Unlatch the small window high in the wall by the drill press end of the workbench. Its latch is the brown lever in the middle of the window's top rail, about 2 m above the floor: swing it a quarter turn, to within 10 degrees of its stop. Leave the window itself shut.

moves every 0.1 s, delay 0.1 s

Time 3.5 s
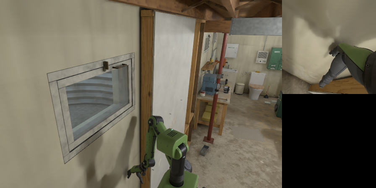C521 R489772503500600500411500546096t515488623i521606624m504606625r487607622e526658519

hold
Rt507504501i500503499m500501500
Rt537527501i501509496m500509499r500504499
Rt557557487i503525486m500522495r499513495
Rt548581466i505530479m500538483r497528485
Rt508585454i504527478m500534480r496530480
Rt485558465m501523483r496520485
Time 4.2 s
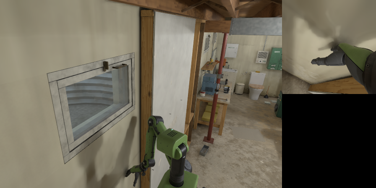C521 R489772503500600500411500546070t575543611i524627613m503629621r486622615e525658519

Rt480529483i502507493m501510493r498504497
Rt488509496i500501499m501505496r499503497
Rt495494506i496482514m500483507r499492505
Rt492478512i492450522m500438504r502451514
Rt483465511i493425517m502412472r505415490
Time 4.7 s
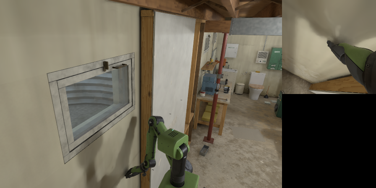C521 R490772502500600500412500547016t558600578i524631610m504633619r484633608e525658519

Rt472457500i497436503m503435454r506422458
Rt474465493i500466496m502474458r503459449
R501499499t483478495i500488497
Rt491491496i500501500m500498493
Rt492495497i499506501r500500497
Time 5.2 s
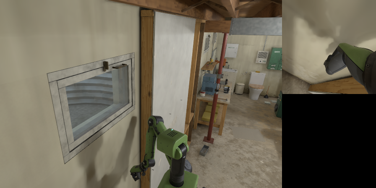C521 R489772503500600500411500546000t531551585i518542622m506544577r490540570e525658519

R500498498498500500500t492493497i499507501
R502494495494501501500t492495498i498509501
R503489490489502503500t493494497r500500499
R504485485485501504500t494496498i499504500
R503483481482500506500t498498498i499502500
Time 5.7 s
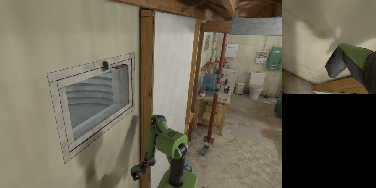C521 R489770500498600491412502548000t524545583i517548623m506543574r490540566e533657521

R501481478479499508500
R499479476479498510500t499500498
R498479476480497511500
R497478476480496512500
R496477477481495513500
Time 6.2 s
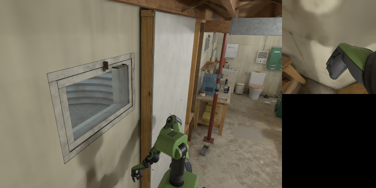C521 R489759487483588456410505544000t522543581i517550623m506543574r490540566e562665529

R496476478483495515500
R496475480484495516500t500501500
R497473481486494518500
R497472483487494519500
R497471485489495520500
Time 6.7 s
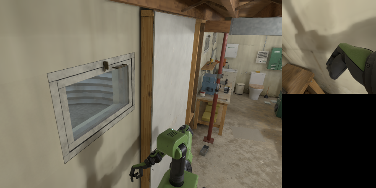C521 R487744475467563430407490535000t522544581i517550623m506543574r490540566e585687529

R497470488491496521500
R497469489492497522500
R498469491493498522500
R499469492494498523500
R499469494496499523500
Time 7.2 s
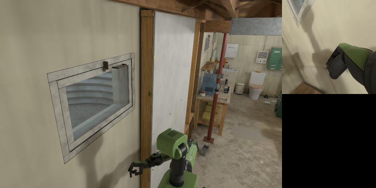C521 R485726468453535419414459532000t522544581i517550623m506543574r490540566e596715522

R499468496497501523500
R499468497497502523500
R500469498497503523500
R500468500498505523500
R500468501498506523500
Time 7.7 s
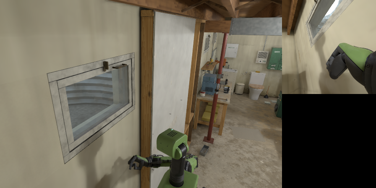C521 R484708466442507419440429536000t522544581i517550623m506543574r490540566e594740510

R500468501498506522500
R500467502498507521500e470535477
R500466504498509521500
R501466504498510521500
R501467505497510521500
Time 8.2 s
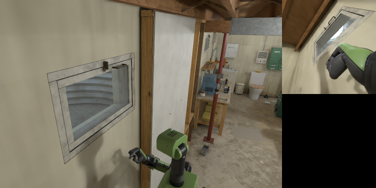C521 R484688467435479427479412544000t522544581i517550623m506543574r490540566e579760498

R501465505497511520500
R501463506496512520500
R501462507495512519500
R501460507494513518500
R501457507493514518500
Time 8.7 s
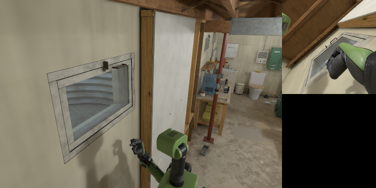C521 R485668471434450444523415548000t522544581i517550623m506543574r490540566e552771486

R501454507492514517500e430490474
R501451506492514516500
R499448506491514513500
R498445504491513511500
R497445500491512508500
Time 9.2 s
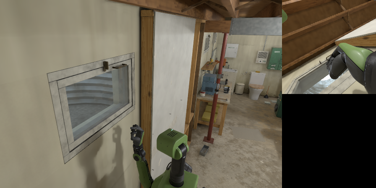C521 R485640476442425469559435548000t522544581i517550623m506543574r490540566e514763473

R496444495493511504500
R494444490495511500500
R491445488497512497500
R488446485500513495500
R487447482503514493500
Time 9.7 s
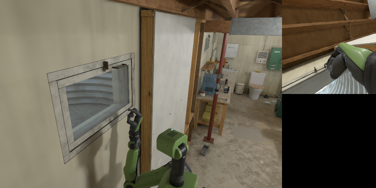C521 R482610474442419491572444540000t522544581i517550623m506543574r490540566e484735461

R486448480505515491500
R486450479507516489500
R486452480508518488500
R486455483508518488500
R487456486509518488500
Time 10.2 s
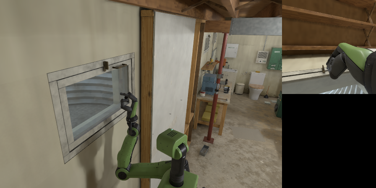C521 R473582463428431503569429513000t522544581i517550623m506543574r490540566e474704459

R489459489508517488500
R491464491507516489500
R493471493506514490500
R495478495505511492500
R496485497503507494500
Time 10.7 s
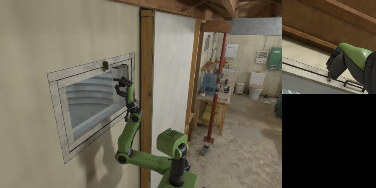C521 R467562458418446518551416482000t522544581i517550623m506543574r490540566e475678463

R497492499501503497500
R499497500501501499500
hold
R500500499500500500500
hold
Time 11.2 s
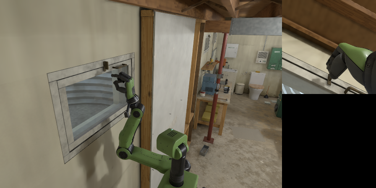C521 R466558458416450522545414476000t522544581i517550623m506543574r490540566e477672464

hold
hold
R496500503500501499500
R492499506499501498500
R489498509499502497500
R487497511499503496500
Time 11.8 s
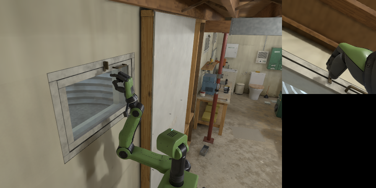C521 R463558459415452523543413476000t522544581i517550623m506543574r490540566e477672465

R486497511499503496500
R485497511499502496500
R485497511499502496500
R486497511499503495500
R488498511499502496500
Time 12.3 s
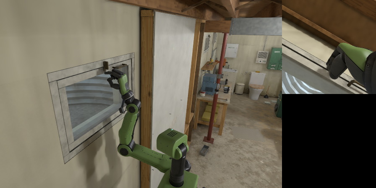C521 R455556466413459528535409476000t522544581i517550623m506543574r490540566e478670468

R490499510499502497500
R493500509499502498500
R497500509499502498500
R500500510499502499500
R503500510500502501500
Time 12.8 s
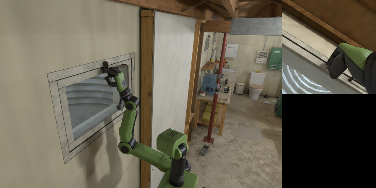C521 R451556471412464532529407477000t522544581i517550623m506543574r490540566e479668470

R504500509500502501500
R504500509500502500500
R505500510500502501500
R507500514500503501500i499500500
R508500518500504501500
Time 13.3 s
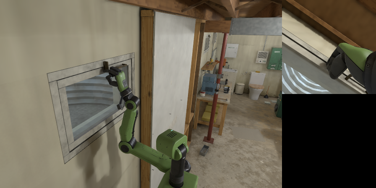C521 R453556474414463535530408475000t522544581i517549623m506543574r490540566e480668474

R510499521500505500500i499500500
R512498525501507500500i499500500
R513496526503509500500
R513495524503510500500i499500500
R512493522503509500500i499501501
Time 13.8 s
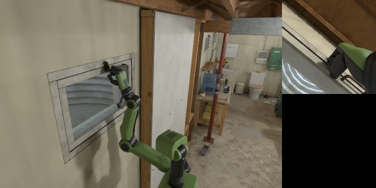C521 R455555477418462543526409469000t522544581i518544621m506543574r490540566e481667476

R512491519503509500500i499500502
R512490516504509499500i499501503
R510489514504509499500i499503502
R510488511505509499500i499504501
R510487508505509499500t500501500i499504502
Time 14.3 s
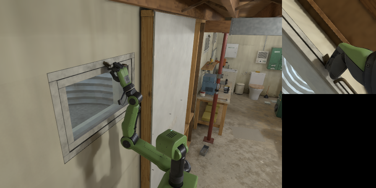C521 R458551481424461552518411459000t521543581i520532616m506543574r490540566e483663477

R509487504505508499500i498509506
R509485500505508500500
R510484497505507500500
R509487495504505500500i497514507
Ri498511506
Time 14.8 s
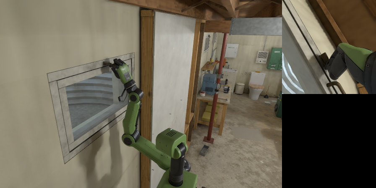C521 R459546483431458559509414449000t521542581i521530615m506543574r490540566e485658476

R508493493i497516508
Ri497514508
Ri497518510
R503495499i497516509
R502494501i496520509
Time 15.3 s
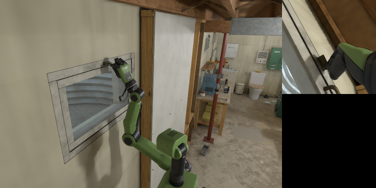C521 R461545481432457559509415448000t521542581i520531616m506543574r490540566e485657475

R502493500i496520509
R502494500i496521510
R502494500i496520510
Ri495523510
R502495500500500500500i496521509
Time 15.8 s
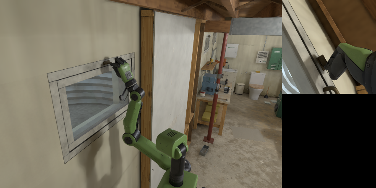C521 R461544482431457559508415448000t521542581i521530615m506543574r490540566e486656475

Ri495526511
R502498500i495525511
R501508500500499501500i495527512
R501518501500499503500i495527512
R502522498500498504500i496524509
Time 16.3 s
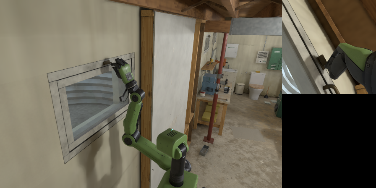C521 R462547482432456558510415448000t521544581i519540620m506543574r490540566e485658476

R504521494501498504500i497518505
R508521491501498504500i499504501
R513521489501497505500i501492499
R520521486501496507500i502489498
R524521484502496508500i501491498
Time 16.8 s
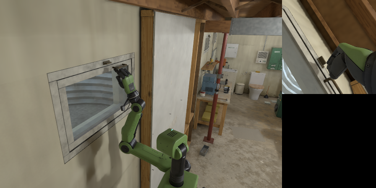C521 R467558477434448554521418447000t521544581i516555626m506543574r490540566e480671475

R527520482502495509500
R527519481502495509500
R524517482501495508500
R519514486501495506500i500499500
R513509492500497504500
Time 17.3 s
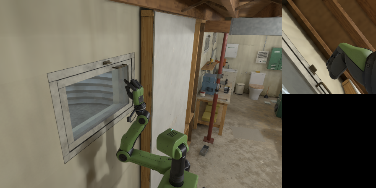C521 R481568467438437547538424447000t521544581i517549625m506543574r490540566e476682469

R506504496500498502500
R502502499
hold
hold
R500499499
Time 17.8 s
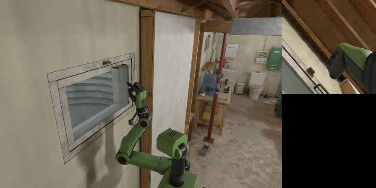C521 R484570466439435545542425448000t521544581i517548624m506543574r490540566e475685467

hold
hold
hold
hold
hold
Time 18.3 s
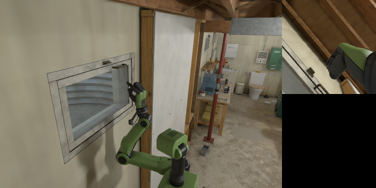C521 R484570465439435545541425448000t521544581i517548624m506543574r490540566e475685467

hold
hold
hold
hold
hold
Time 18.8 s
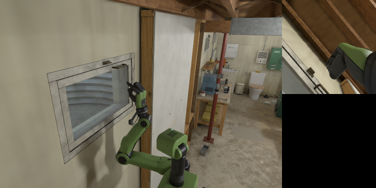C521 R484570465439435545541425448000t521544581i517548624m506543574r490540566e475685467

done
